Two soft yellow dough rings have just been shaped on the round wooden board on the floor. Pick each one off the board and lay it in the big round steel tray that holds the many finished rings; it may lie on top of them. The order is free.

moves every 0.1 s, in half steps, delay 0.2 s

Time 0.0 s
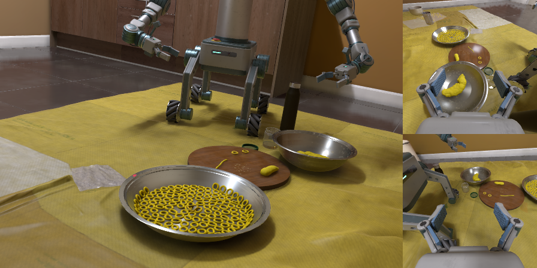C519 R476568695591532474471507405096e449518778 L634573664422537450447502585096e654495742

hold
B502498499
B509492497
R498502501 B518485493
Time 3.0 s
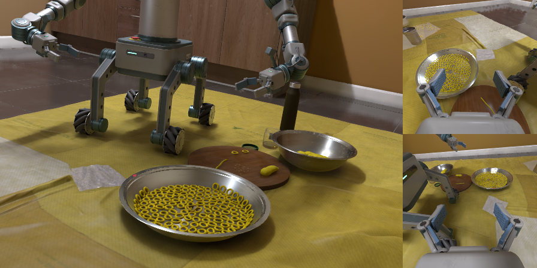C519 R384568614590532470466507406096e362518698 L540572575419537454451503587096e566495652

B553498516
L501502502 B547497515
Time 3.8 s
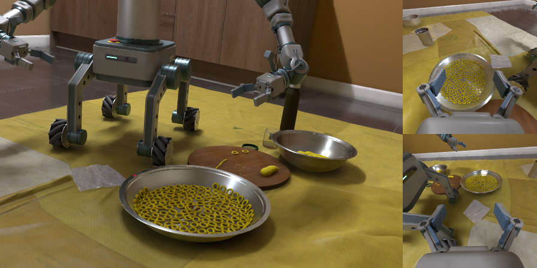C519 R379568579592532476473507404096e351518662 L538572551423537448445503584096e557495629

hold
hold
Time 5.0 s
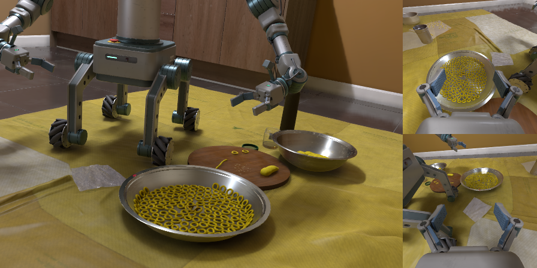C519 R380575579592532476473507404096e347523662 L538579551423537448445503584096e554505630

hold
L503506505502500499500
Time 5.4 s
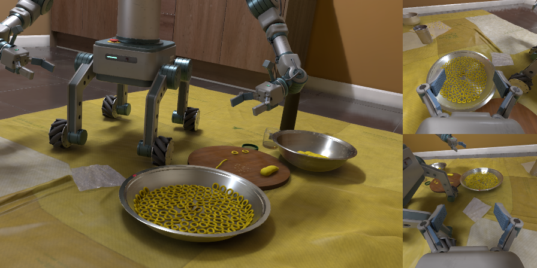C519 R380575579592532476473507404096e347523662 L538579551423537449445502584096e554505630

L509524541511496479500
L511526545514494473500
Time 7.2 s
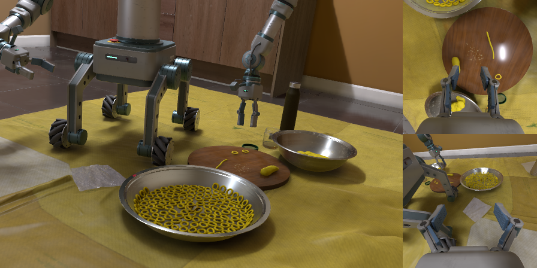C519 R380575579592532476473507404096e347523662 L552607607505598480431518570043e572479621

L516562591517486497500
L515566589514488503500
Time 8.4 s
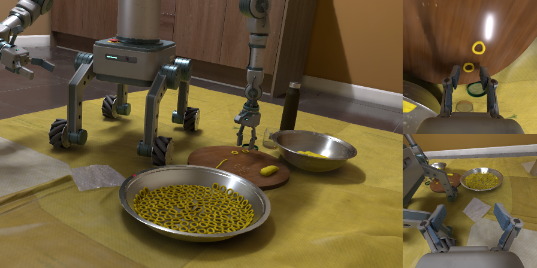C519 R380575579592532476473507404096e347523662 L558639642500600501421499561043e549507639

L505512501
L508518502
L508522502
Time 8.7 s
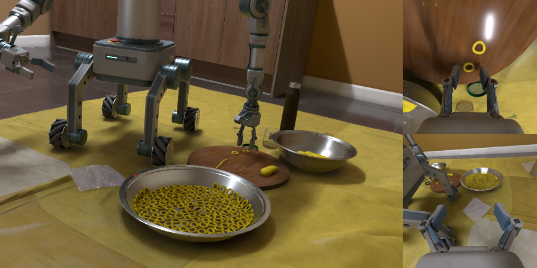C519 R380575579592532476473507404096e347523662 L558639642500600501421500561043e548508639

L507522500
L504520502
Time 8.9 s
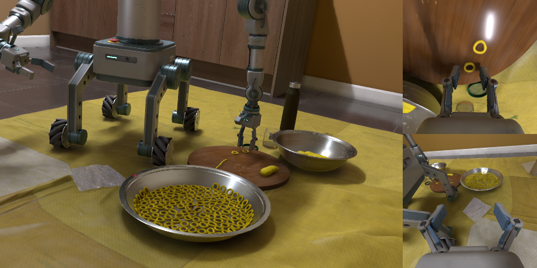C519 R380575579592532476473507404096e347523662 L559640642500600501421499561043e545510640

L504518502
L503516501
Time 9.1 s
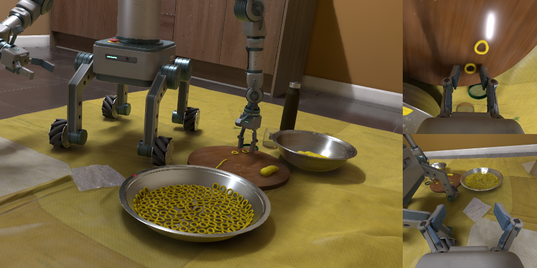C519 R380575579592532476473507404096e347523662 L559642642500600501421499561043e543512639

L501514502
L504514502
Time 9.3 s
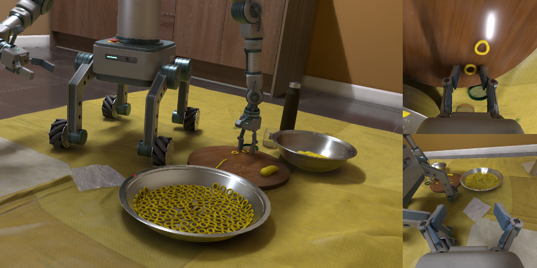C519 R380575579592532476473507404096e347523662 L559643642500600501421499561043e541513639

L503514501
hold
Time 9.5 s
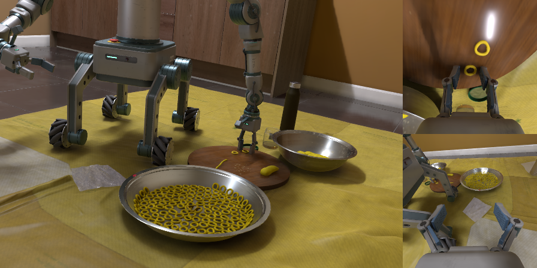C519 R380575579592532476473507404096e347523662 L559644642500600501421500561043e540514639

hold
L501510502500500500490
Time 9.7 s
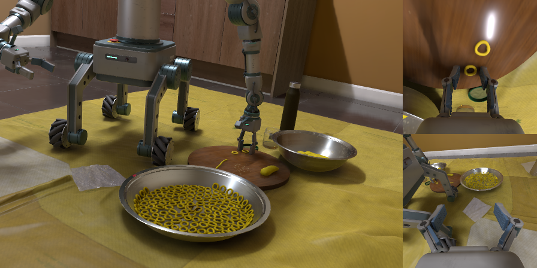C519 R380575579592532476473507404096e347523662 L559644642500600501421500561043e540514638

L501508502500500500490
L501508502500500500490
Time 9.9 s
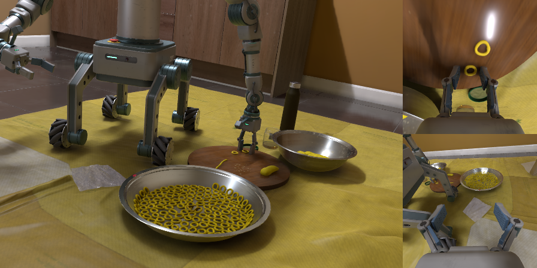C519 R380575579592532476473507404096e347523662 L559644642500600501421500561043e540514638

L503510501500500500483
hold
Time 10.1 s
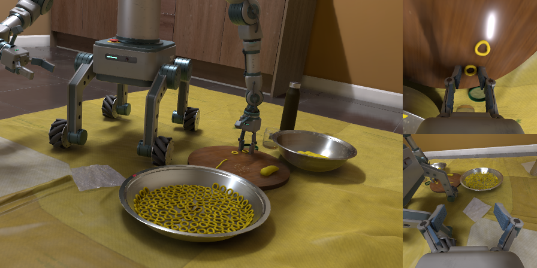C519 R380575579592532476473507404096e347523662 L559644642500600501421500561032e540514639

hold
L501506502
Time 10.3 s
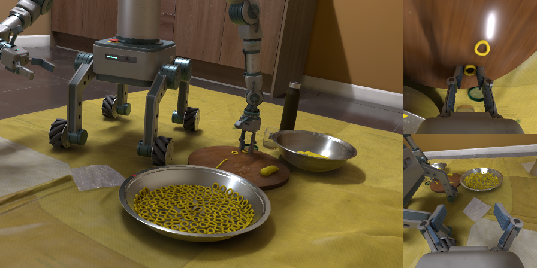C519 R380575579592532476473507404096e347523662 L560644642500600501421500561018e540514639

L501500502
L503486501
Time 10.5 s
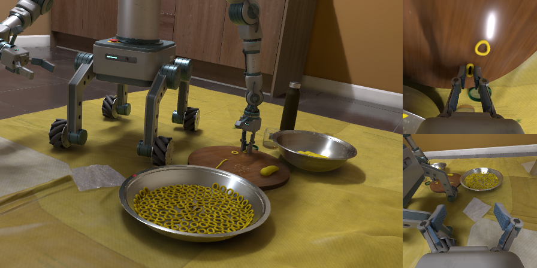C519 R380575579592532476473507404096e347523662 L559644642500600501421500561016e541514639

L503476501
L504476502
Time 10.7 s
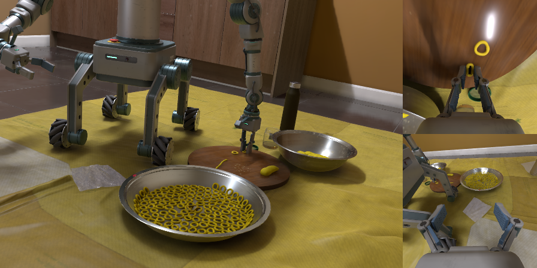C519 R380575579592532476473507404096e347523662 L559642642500600501421500561016e544511639

L500480504
L499490503
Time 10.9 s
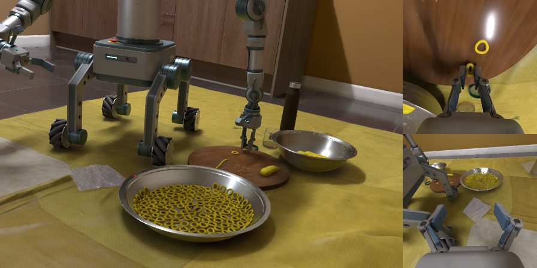C519 R380575579592532476473507404096e347523662 L560639642500600501421500561016e549507639

hold
hold
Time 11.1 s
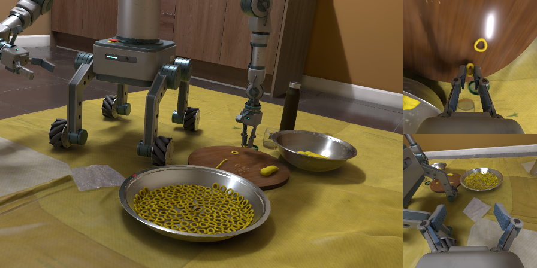C519 R380575579592532476473507404096e347523662 L559636642500600501421500561016e551504639

L503504501
hold
L501498497
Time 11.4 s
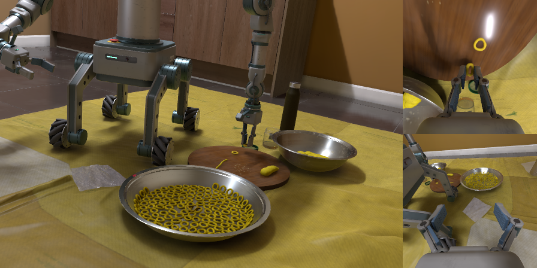C519 R380575579592532476473507404096e347523662 L559636642500600501421500561016e551504639

L497486490497500499500
L490474471495498496500
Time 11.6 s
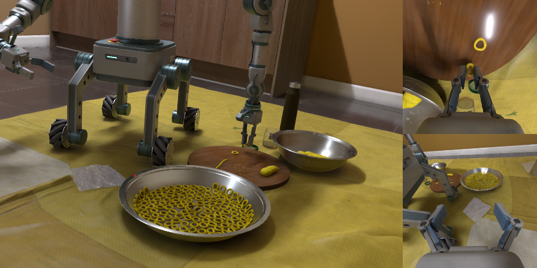C519 R380575579592532476473507404096e347523662 L559636642500600501421500561016e552503639

L479466443492494491500e551458450
L470466420489488486500e544464445
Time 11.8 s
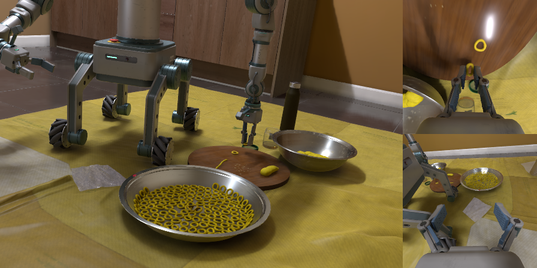C519 R380575579592532476473507404096e347523662 L559633640501600500421501561016e556500637

L463472412488486484500e528478450
R500500500 L460478403487488487500e516490457
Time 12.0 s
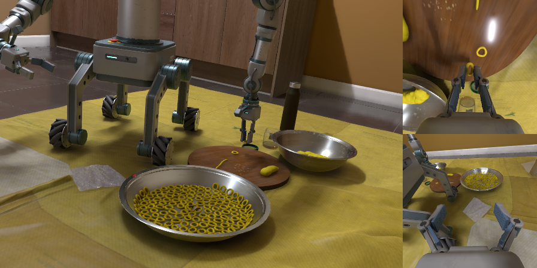C519 R380575579592532476473507404096e347523662 L556629633506600496419507558016e561496631

L459482398485488490500e506498464
L460488400486488492500e499506468
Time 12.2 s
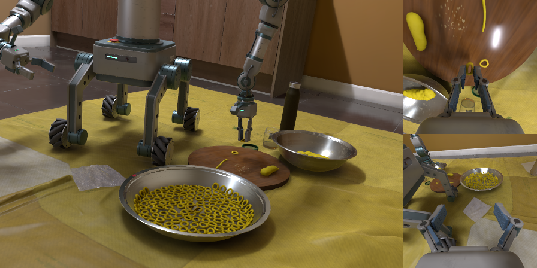C519 R380575579592532476473507404096e347523662 L551626623512599492417515554016e562495627

L459490398485488495500
L457494399487488498500
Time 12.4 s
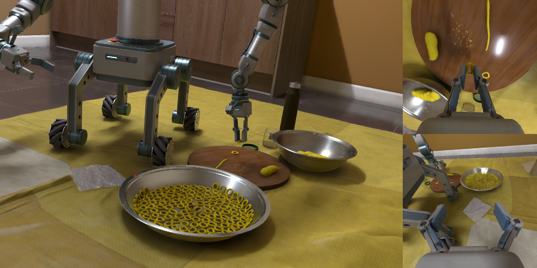C519 R380575579592532476473507404096e347523662 L547623611516598487415520549016e562496624

L457496399487488501500
L457498399487488506500
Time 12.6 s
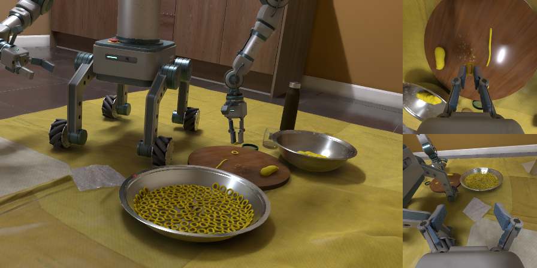C519 R380575579592532476473508404096e347523662 L542622600519597483413524544016e561498620

L457500399488488507500
L457504399489488509500
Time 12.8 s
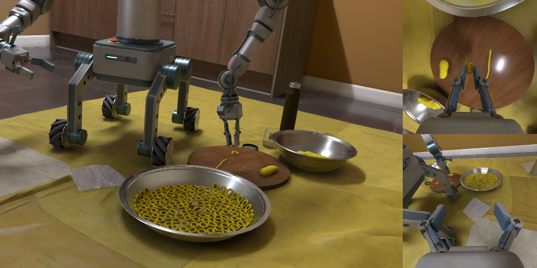C519 R380575579592532476473507404096e347523662 L537622590519596480411525538016e560500617

L457508399491488512500
L457512399492490517500
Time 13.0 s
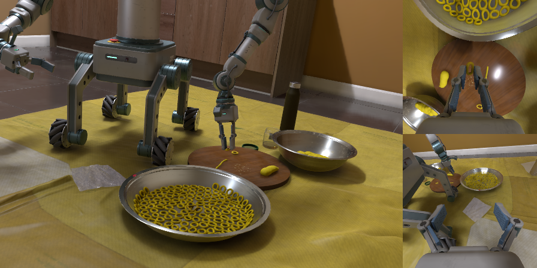C519 R380575579592532476473507404096e347523662 L532622578517596476409524533016e557503614

L456516400493490519500
L458524404494490520500
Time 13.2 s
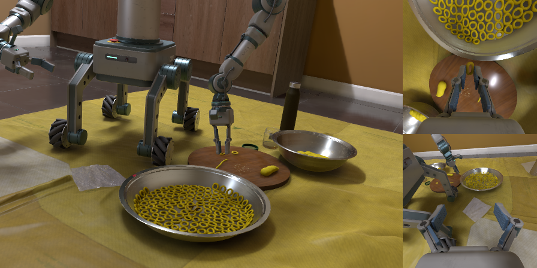C519 R380575579592532476473507404096e347523662 L528622567513596474406520528016e554506609

L458536408494492525500
L462550415495492522500
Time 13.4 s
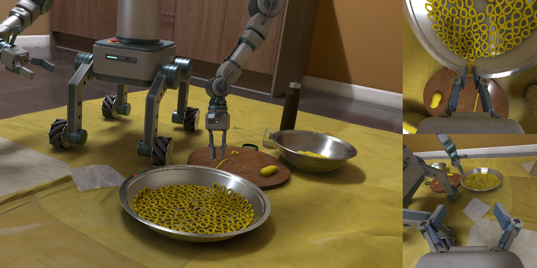C519 R380575579592532476473507404096e347523662 L523624556507596472404514524016e550509604

L467566426498494515500
L475570447499498510500
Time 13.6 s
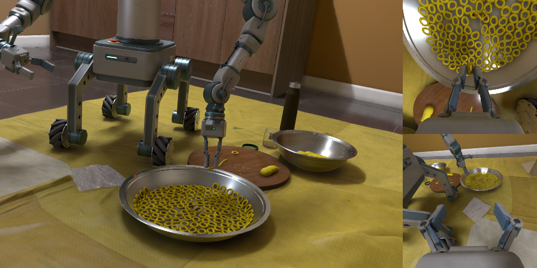C519 R380575579592532476473507404096e347523662 L518629546500596471402506521016e543513597

L487562471
L498544489
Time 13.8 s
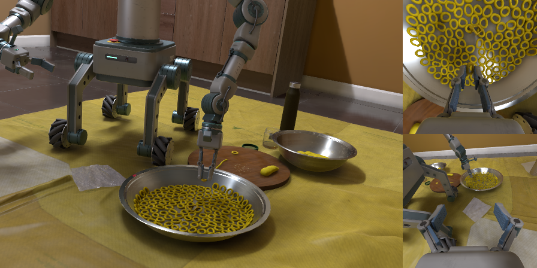C519 R380575579592532476473507404096e347523662 L514637539495595470402501519016e532517590

L502526496
L503514498
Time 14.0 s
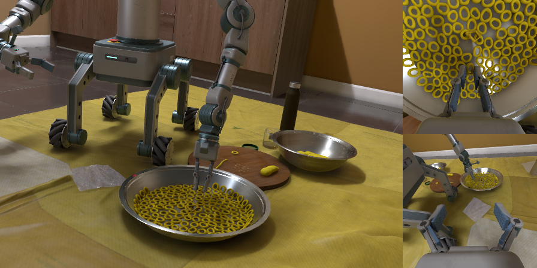C519 R380575579592532476473507404096e347523662 L513643536494595470402500519016e524520585

hold
L501504502500498500517
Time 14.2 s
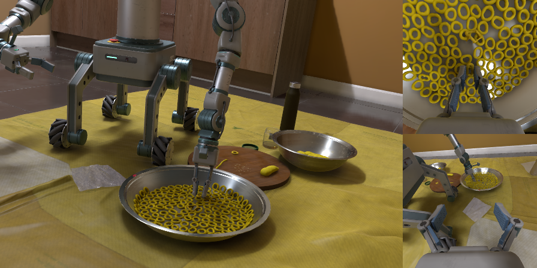C519 R380575579592532476473507404096e347523662 L514645536494595470402500519016e521520584

hold
L501504502500500500500
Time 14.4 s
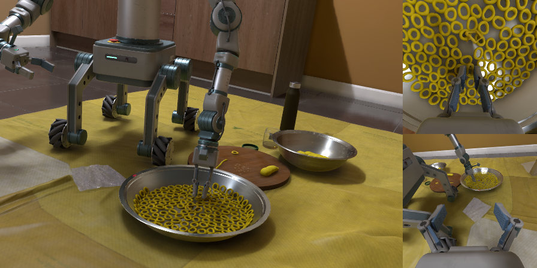C519 R380575579592532476473507404096e347523662 L514645536494595470402500519017e521520584

hold
L500502500
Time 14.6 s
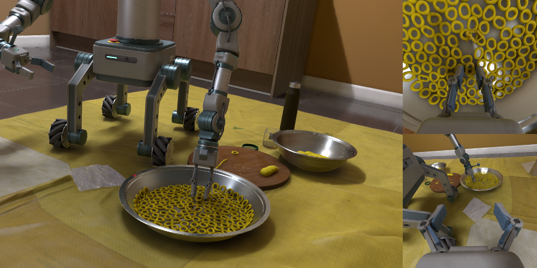C519 R380575579592532476473507404096e347523662 L514645536494595469402500518034e521520584

hold
hold
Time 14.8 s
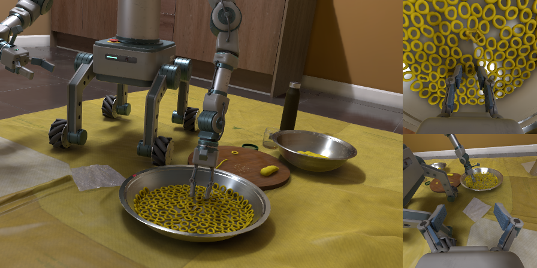C519 R380575579592532476473507404096e347523662 L514645536494595469402500519034e521520584

hold
hold
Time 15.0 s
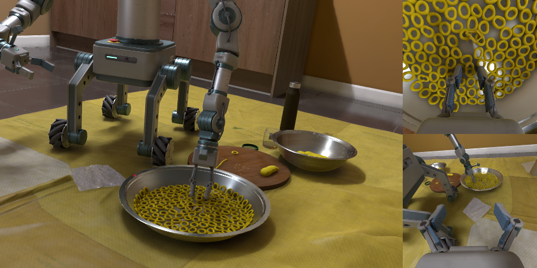C519 R380575579592532476473507404096e347523662 L514645536495595470402500519033e521520584

L502504499
hold
hold
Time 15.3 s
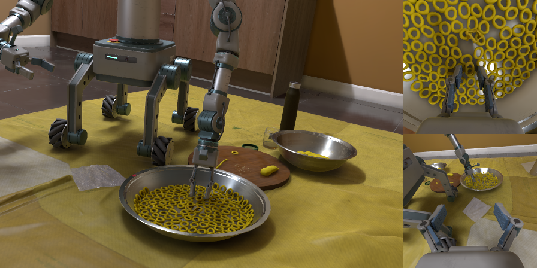C519 R380575579592532476473507404096e347523662 L514645536495595470402500518033e521520584

hold
L499490505
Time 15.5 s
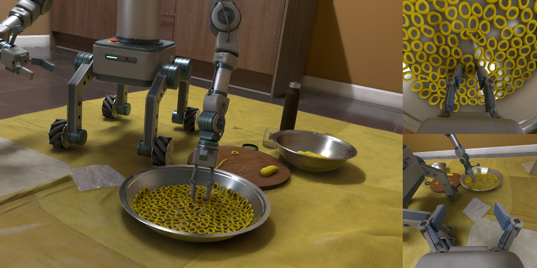C519 R380575579592532476473507404096e347523662 L514645536495595470402500518034e520520583

L499472510
L509448518501500497500
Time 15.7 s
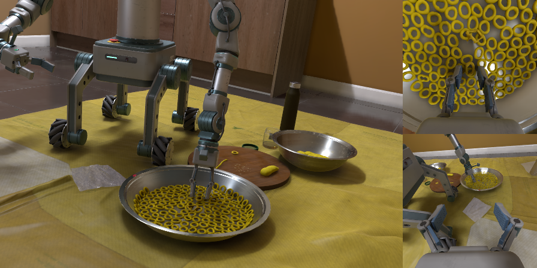C519 R380575579592532476473508404096e347523662 L513644537494595470402500519033e523520585

L514432531500500493500
L522432552499498487500
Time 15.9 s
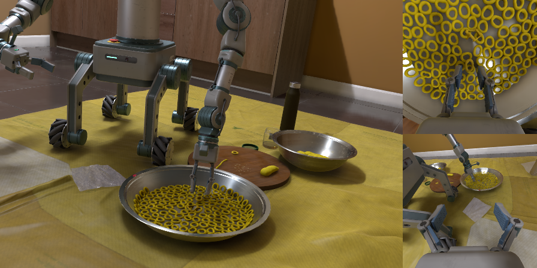C519 R380575579592532476473507404096e347523662 L514639538496595470402501518034e532518591

L529444574501496483500
L534460590503496482500e551472565
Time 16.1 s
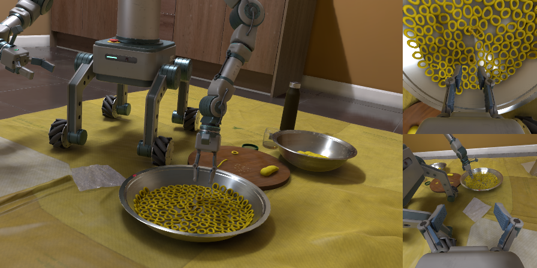C519 R380575579592532476473507404096e347523662 L516631544501595470402506518033e542514598

L534472599504498484510e540474562
L536484605504498488500
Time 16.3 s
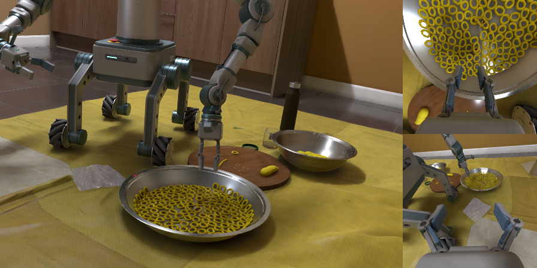C519 R380575579592532476473507404096e347523662 L520625553508595471402513516033e548511605

L537494606506498491500
L536502609509498492500
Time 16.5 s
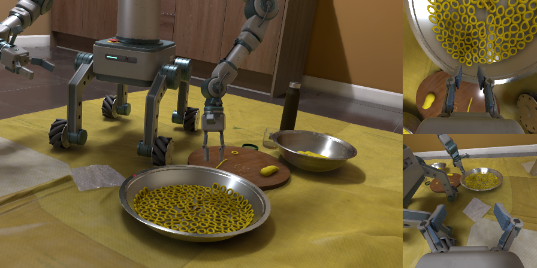C519 R380575579592532476473507404096e347523662 L524623564513595472403518516042e552508611

L537504606509498495500
L534508606509500499500
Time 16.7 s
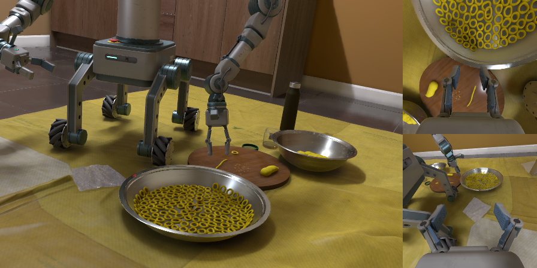C519 R380575579592532476473507404096e347523662 L528622575516596475403520516043e555505616

L534512606510500501500
L536514605511498503500
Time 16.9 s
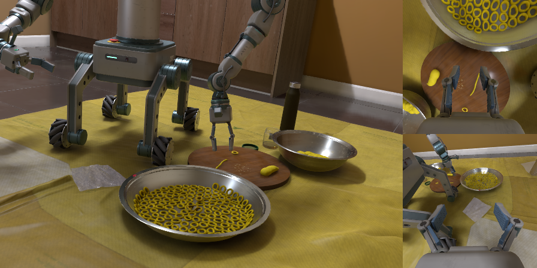C519 R380575579592532476473507404096e347523662 L532622587517596478404520516043e557502621

L535516603513498506500
L534520601515500510500
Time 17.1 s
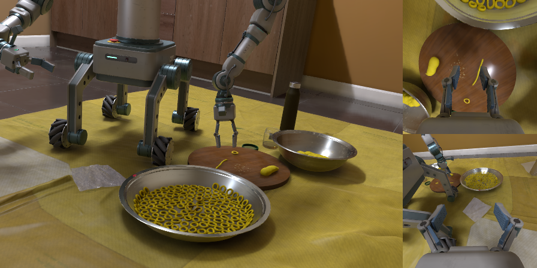C519 R380575579592532476473507404096e347523662 L536624598516597482403519517043e559500624

L534524601514500512500
L534530601516500514500
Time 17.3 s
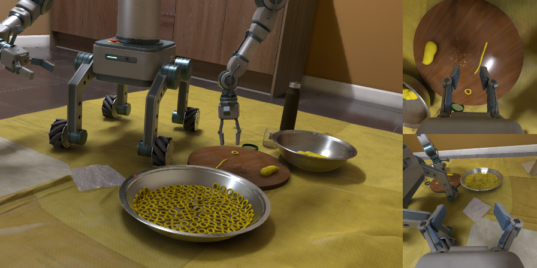C519 R380575579592532476473507404096e347523662 L540625609513598488403515518044e560499627

L533534600517500516500
L528542584513500513500
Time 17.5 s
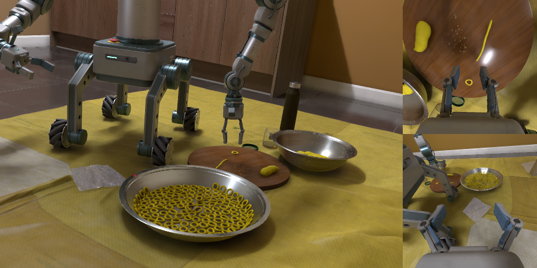C519 R380575579592532476473507404096e347523662 L544628621508600494402509518043e560498630

L523548568508500509500
L513540541503500505500
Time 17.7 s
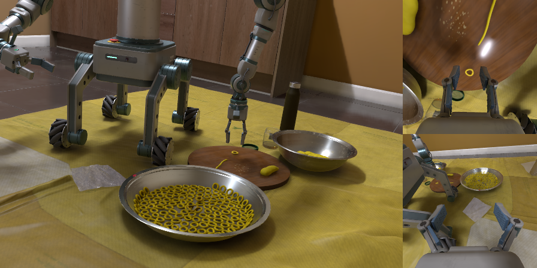C519 R380575579592532476473507404096e347523662 L547632630502600499402503518043e557500632

L505524516
L502514503
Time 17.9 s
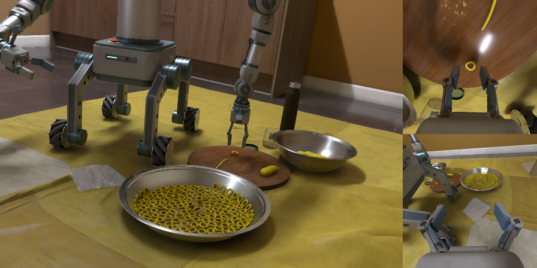C519 R380575579592532476473507404096e347523662 L548637635500600500402500518044e553504634

L500508500
hold
